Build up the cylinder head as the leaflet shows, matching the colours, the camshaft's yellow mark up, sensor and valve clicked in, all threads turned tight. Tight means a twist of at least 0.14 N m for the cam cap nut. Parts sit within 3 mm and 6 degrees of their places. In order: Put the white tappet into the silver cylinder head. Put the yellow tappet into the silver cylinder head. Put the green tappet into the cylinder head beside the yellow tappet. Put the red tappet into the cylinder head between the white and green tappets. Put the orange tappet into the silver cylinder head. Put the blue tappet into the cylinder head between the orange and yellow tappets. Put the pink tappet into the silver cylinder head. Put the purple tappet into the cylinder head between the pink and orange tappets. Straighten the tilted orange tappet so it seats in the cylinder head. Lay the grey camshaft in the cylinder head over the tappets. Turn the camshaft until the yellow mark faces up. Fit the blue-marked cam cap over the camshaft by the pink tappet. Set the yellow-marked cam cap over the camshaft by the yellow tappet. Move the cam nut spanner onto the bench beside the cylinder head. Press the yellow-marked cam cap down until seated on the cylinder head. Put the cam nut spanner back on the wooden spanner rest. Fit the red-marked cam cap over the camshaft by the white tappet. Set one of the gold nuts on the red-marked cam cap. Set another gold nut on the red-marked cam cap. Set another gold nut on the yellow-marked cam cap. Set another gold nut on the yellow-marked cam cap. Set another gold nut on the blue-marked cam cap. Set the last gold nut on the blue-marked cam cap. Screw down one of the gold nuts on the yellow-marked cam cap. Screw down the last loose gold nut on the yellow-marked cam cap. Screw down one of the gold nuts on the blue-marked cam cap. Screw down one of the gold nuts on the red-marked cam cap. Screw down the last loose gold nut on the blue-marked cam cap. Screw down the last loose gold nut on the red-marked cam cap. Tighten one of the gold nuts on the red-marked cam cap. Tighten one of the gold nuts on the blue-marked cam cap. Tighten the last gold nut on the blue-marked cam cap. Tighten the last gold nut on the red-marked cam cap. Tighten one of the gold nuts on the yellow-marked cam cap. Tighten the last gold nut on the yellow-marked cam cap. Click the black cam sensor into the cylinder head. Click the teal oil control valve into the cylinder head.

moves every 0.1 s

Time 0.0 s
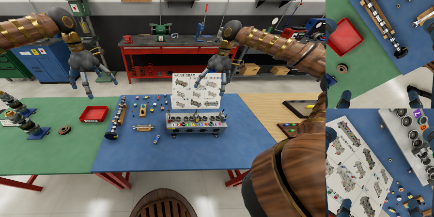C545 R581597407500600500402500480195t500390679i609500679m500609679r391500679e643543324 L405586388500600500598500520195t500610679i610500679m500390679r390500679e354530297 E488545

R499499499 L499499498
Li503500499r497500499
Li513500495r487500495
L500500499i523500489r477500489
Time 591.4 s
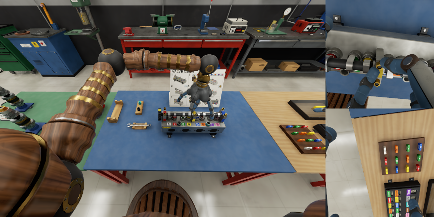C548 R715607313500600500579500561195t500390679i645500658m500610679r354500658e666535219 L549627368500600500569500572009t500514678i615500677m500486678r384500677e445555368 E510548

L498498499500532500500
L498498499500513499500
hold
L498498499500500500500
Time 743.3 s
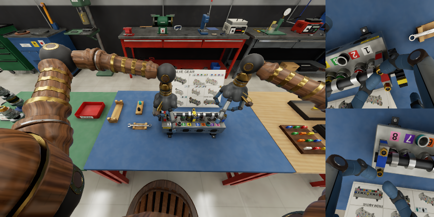C548 R596626367500600500420500560021t500480663i645500658m500520663r354500658e660568286 L504631357500600500408500460010t500514663i616500677m495484663r384500677e401547359 E510548

Lt500504500m500497500
Lt500507501i512500494m502495500r488500494
Lt500508501i517500491m503496499r481500489
Lt500508502i517500490m504498500r480500488
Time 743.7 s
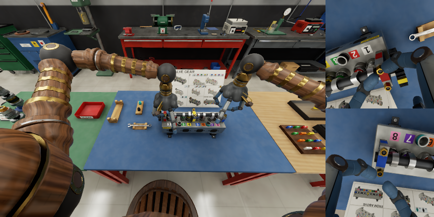C548 R596627367500600500420500560021t500480663i645500658m500520663r354500658e660568286 L504631357500600500408500460019t500519661i628500670m497480663r370500670e401547359 E510548

Li516500489r484500489
Lt500505503i513500490m502500500r488500491
Li510500492r492500493
Lt500505504i506500495
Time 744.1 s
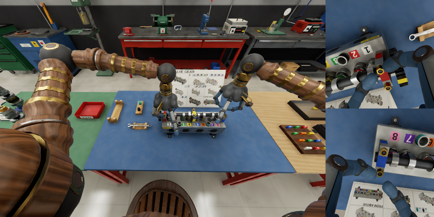C548 R596626367500600500420500560021t500480663i645500658m500520663r354500658e660568286 L504631357500600500408500460021t500520661i643500660m500480663r356500659e401547359 E510548

hold
hold
Lt500504505i501500499r499500499
hold
L497500500
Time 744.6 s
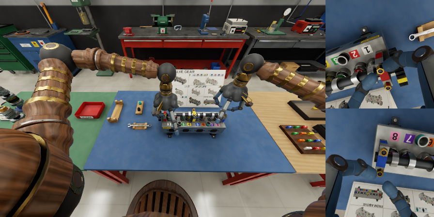C548 R596626367500600500420500560021t500480663i645500658m500520663r354500658e660568286 L504631357500600500408500460021t500520663i645500658m500480663r354500657e401546359 E510548

L497500501
L497498501
L497493501
L497488501500497500500e498492498
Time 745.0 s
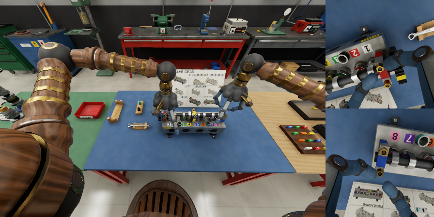C548 R596627367500600500420500560021t500480663i645500658m500520663r354500658e660568286 L504629357500600500409500460024t500523665i646500657m500480663r354500657e400546358 E510548

L497487500500489500500t500502501e498488497
L498488500500480499500t500498498
L498488501500472499500t500496497
L498489503500467500500e499487497
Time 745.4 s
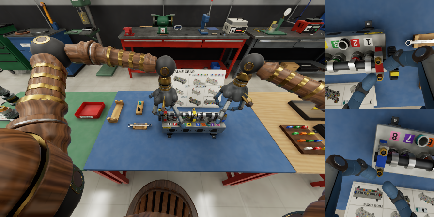C548 R596626367500600500420500560021t500480663i645500658m500520663r354500658e660568286 L503624358500600500427500431022t500521664i646500657m500480663r354500657e399541357 E510548

L498490505500463500500
L498491506500461500500
L498493507500460500500e501488497
L499495508500460500500e502486497
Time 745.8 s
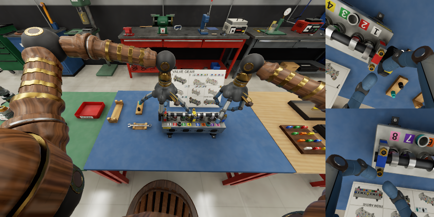C548 R596626367500600500420500560021t500480663i645500658m500520663r354500658e660568286 L503620361500600500479500402021t500520663i646500657m500480663r354500657e400534355 E510548

L500497508500460500500e504491499
L500499508500461499500e505493499
L501501508500461499500e503500501
L500503508500461500500e501513505
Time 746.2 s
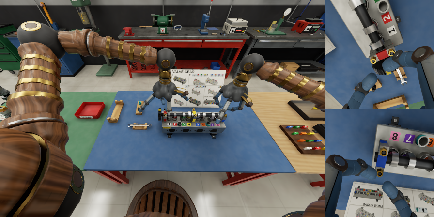C548 R596626367500600500420500560021t500480663i645500658m500520663r354500658e660568286 L504621365500600500539500408021t500520663i646500657m500480663r354500657e401531354 E510548

L500506507500462500500
L501509506500464500500
L501509504501470500500
L500509502501477500500
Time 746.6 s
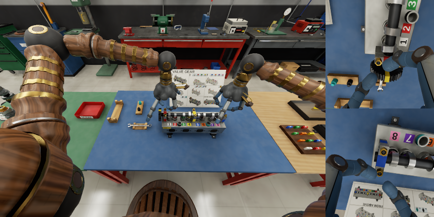C548 R596626367500600500420500560021t500480663i645500658m500520663r354500658e660568286 L504625368500600500578500438021t500520663i646500657m500480663r354500657e403533356 E510548

L499509500500486499500
L498509499500493499500
L498505499
L499501499
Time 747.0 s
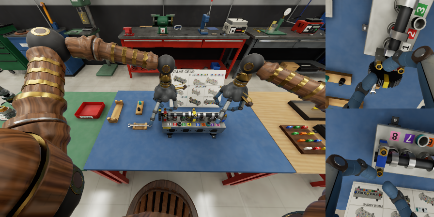C548 R596626367500600500420500560021t500480663i645500658m500520663r354500658e660568286 L504628368500600500584500446021t500520663i646500657m500480663r354500657e402535356 E510548

L499499499500500500500
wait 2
L499501500501503500500e503499501
L499502500501507500500
L500502499500511500500
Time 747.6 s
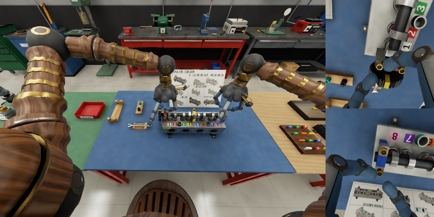C548 R596627367500600500420500560021t500480663i645500658m500520663r354500658e660568286 L504628368500600500582500442021t500520663i646500657m500480663r354500657e403534356 E510548

L500502499500514500500
L499502499500515500500
L499502499500514500500
L499504499500510500500
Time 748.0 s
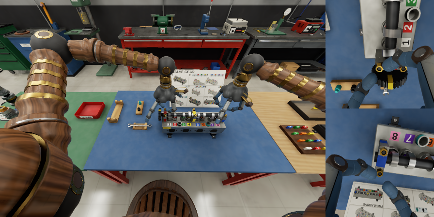C548 R596627367500600500420500560021t500480663i645500658m500520663r354500658e660568286 L504630368500600500567500426021t500520663i646500657m500480663r354500657e403537357 E510548

L499506499
L499505499500501500500
hold
hold
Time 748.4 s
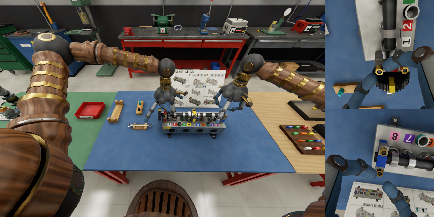C548 R596627367500600500420500560021t500480663i645500658m500520663r354500658e660568286 L504632368500600500564500423021t500520663i646500657m500480663r354500657e403539357 E510548

hold
Lt500495500m500505500
hold
L499500499t500495500m500505500
Lt500495500m500505500
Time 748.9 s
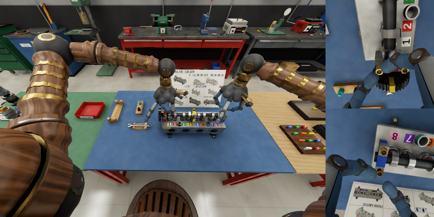C548 R596627367500600500420500560021t500480663i645500658m500520663r354500658e660568286 L504632368500600500564500423010t500514663i646500657m500485663r354500657e403539357 E510548

Lt500495500m500501500
Lt500497497i499500501m500506495r501500501
Lt500489490i496500503m500518485r504500504
Lt500483483i494500505m500528474r507500506
Lt500481482i492500506m500529472r508500506
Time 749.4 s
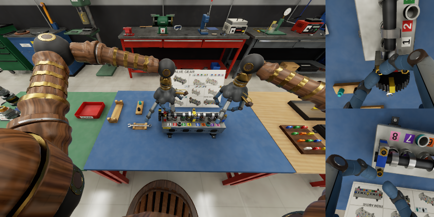C548 R596627367500600500420500560021t500480663i645500658m500520663r354500658e660568286 L504632368500600500564500423006t500512662i641500661m500486662r359500662e403539357 E510548

Lt500481483i492500506m500530473r508500506
Li492500506r508500506
Li492500505r508500505
L499499499500507500500i492500505m500530472r508500505e501499500
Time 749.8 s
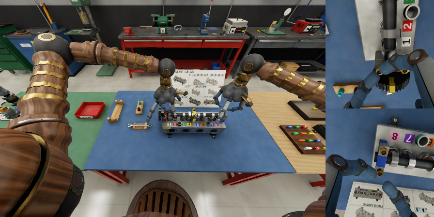C548 R596627367500600500420500560021t500480663i645500658m500520663r354500658e660568286 L504632368500600500563500423006t500512662i631500668m500486662r369500669e403539357 E510548

L499499499500519500500i492500505r508500505
L499499499500526500500i493500504r508500505
L499499499500528500500i493500504r509500505e499507502
L499500499500522500500i494500504r509500504
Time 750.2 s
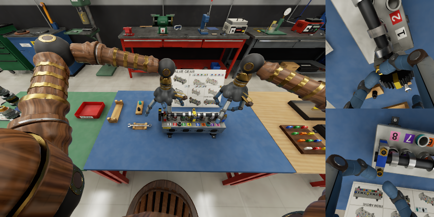C548 R596626367500600500420500560021t500480663i645500658m500520663r354500658e660568286 L504631368500600500530500405006t500513662i623500673m500487662r379500674e403540358 E510548

L500500499500511500500
Li494500503r504500502
hold
hold
L499499499t500490491i500500501m500517487
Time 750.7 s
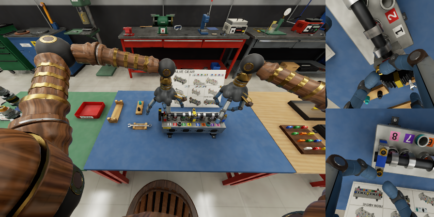C548 R596626367500600500420500560021t500480663i645500658m500520663r354500658e660568286 L504632368500600500525500403006t500513662i617500676m500486662r384500677e403541358 E510548

L499499499500498500500t500501500i503500499m500501500r499500499
L499499499500497500500m500499500
L499499499500495500500t500502500m500498500
L499499499500489500500t500502499m500498499
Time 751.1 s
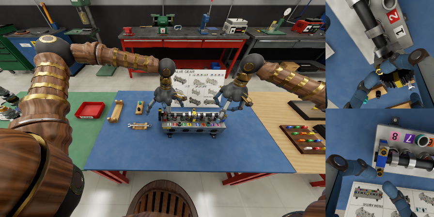C548 R596626367500600500420500560021t500480663i645500658m500520663r354500658e660568286 L504631368499600500529500404010t500515663i619500676m500485663r383500676e403541358 E510548

L499499499500482499500t500502499m500498499
L499499499501469499500t500505500i511500494m500495500r488500494e502494499
L499499499501460500500i517500490r484500491
L500499498500463500500i516500490m500497501r479500488e505493500
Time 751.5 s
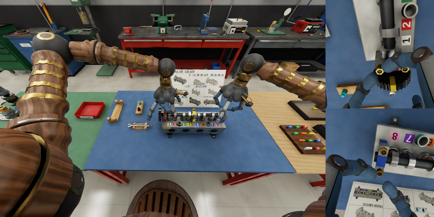C548 R596626367500600500420500560021t500480663i645500658m500520663r354500658e660568286 L504631368500600501567501426019t500519662i629500671m500481663r374500671e403538357 E510548

L499499499500471500500i515500489m500499500r483500488
L499499500500484500500i511500491r488500491
L499500499r495500495
Li504500496
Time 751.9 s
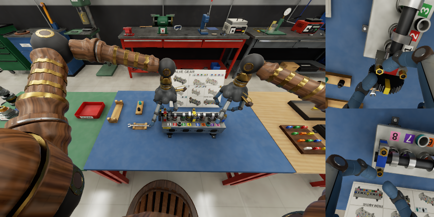C548 R596627367500600500420500560021t500480663i645500658m500520663r354500658e660568286 L504631368499600500585501447020t500520662i644500659m500480662r360500663e404536357 E510548

hold
Lt500498501m500502501r494500495
L499500499t500496501m500504501
L499501499t500495500i501500500m500504500
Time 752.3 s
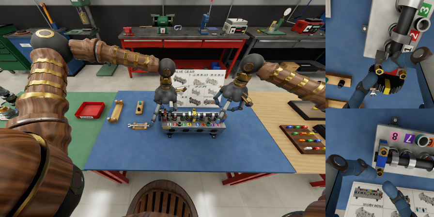C548 R596627367500600500420500560021t500480663i645500658m500520663r354500658e660568286 L504631368499600500584501446015t500517663i645500657m501482663r356500659e404536357 E510548

Lt500494500m499505500
Lt500494500m499505500
Lt500497497m499505496
L499500499500501500500t500489490i496500504m500517486r503500503
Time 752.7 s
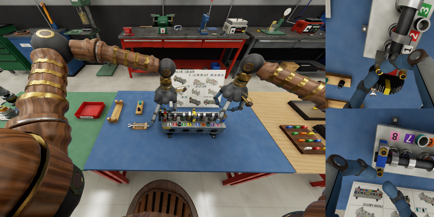C548 R596627367500600500420500560021t500480663i645500658m500520663r354500658e660568286 L504632368499600500584501446009t500514663i646500657m500485663r354500658e404536357 E510548

L498500499500508500500t500483483i492500506m500527474r507500506
L499499499500515499500t500485487i491500508m500523480r509500508e499502500
L499499499500512499500t500488491i492500506m499519485r508500506
Lt500486489i492500506m498522482r508500506
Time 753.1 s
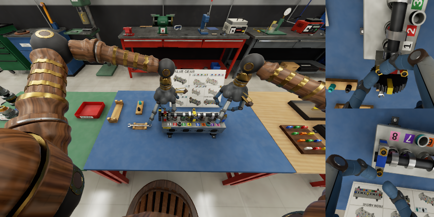C548 R596626367500600500420500560021t500480663i645500658m500520663r354500658e660568286 L504632368500600500575500434007t500513662i636500666m502486662r366500667e403537357 E510548

Lt500489492i492500506m498517487r508500506
Lt500490493i492500505m498516488
Lt500492494i495500503m499514490
Lt500497498i501500499m500505497r499500499
L499499499t500501500i506500496m500499500r498500499
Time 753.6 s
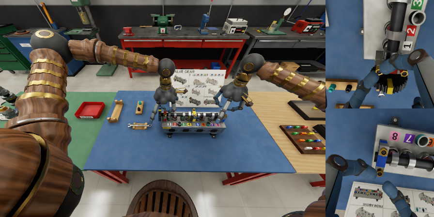C548 R596626367500600500420500560021t500480663i645500658m500520663r354500658e660568286 L504631368500600500575500434008t500513662i628500671m501486662r371500671e403537357 E510548

L499499499500499500500t500501500
L499499499t500502499m500498499r499500500
L499499499500497500500t500502499m500498499r499500500
L499499499501495500500t500504499m500496499
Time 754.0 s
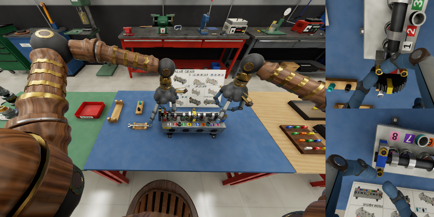C548 R596626367500600500420500560021t500480663i645500658m500520663r354500658e660568286 L504631368500600500577500436013t500516662i633500668m501483662r370500670e403536357 E510548

L499499499501494500500t500504500i502500498m500497500r497500498
L499499499500494500500i507500495m499498501r490500493
L499499499500493500500t500502501i510500493r489500491
L499499499500493500500i509500493r493500494
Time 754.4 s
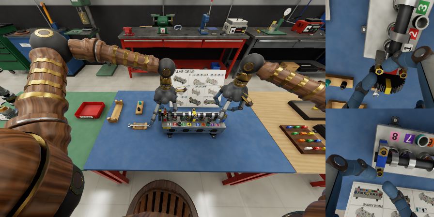C548 R596626367500600500420500560021t500480663i645500658m500520663r354500658e660568286 L504631368500600500583500443020t500520662i640500663m501480662r363500665e403536357 E510548

Li505500495r495500496
Li503500497
L499500499i505500496r495500496
Li505500496r495500495
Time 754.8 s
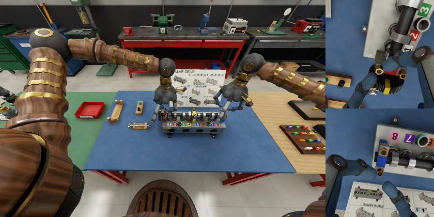C548 R596626367500600500420500560021t500480663i645500658m500520663r354500658e660568286 L504631368500600500584501446020t500520663i642500661m501480662r359500662e403536357 E510548

Lr496500496
Li500500499
Lt500495500i501500499m499504500r495500495
L499500499
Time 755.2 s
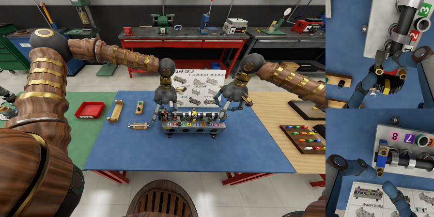C548 R596626367500600500420500560021t500480663i645500658m500520663r354500658e660568286 L504631368500600500584500446019t500519663i643500661m501481663r359500662e403536357 E510548

Lt500495500m499505500
L499500499t500495500m499505500
Lt500495500m500505500
Lt500497497i501500499m500505496r495500496
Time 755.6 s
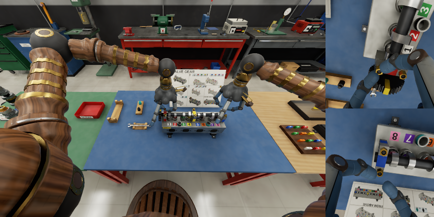C548 R596626367500600500420500560021t500480663i645500658m500520663r354500658e660568286 L504631368500600500584500446008t500513664i644500659m500485664r359500662e404536357 E510548

L499500499500503499500t500490490i498500502m500517485r498500498
L499501499499508499500t500483483i494500505m499527474r502500502
L499500499500510500500t500485487i491500507m500523479r507500506
L499499499500510500500t500489491i490500508m500518485r509500506
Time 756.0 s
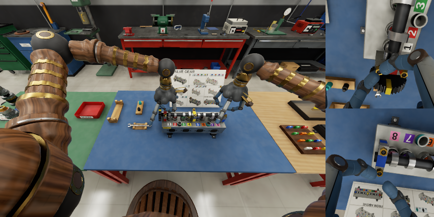C548 R596626367500600500420500560021t500480663i645500658m500520663r354500658e660568286 L504632368500600500578500437007t500513662i635500667m500486662r363500666e403537357 E510548

L499499499500509500500t500490492i493500505m500517486r508500506
L499499499500507500500t500493494i496500503m500514490r505500503
L499500498500505500500t500491493m500515488
Lt500489491i498500501m501518485
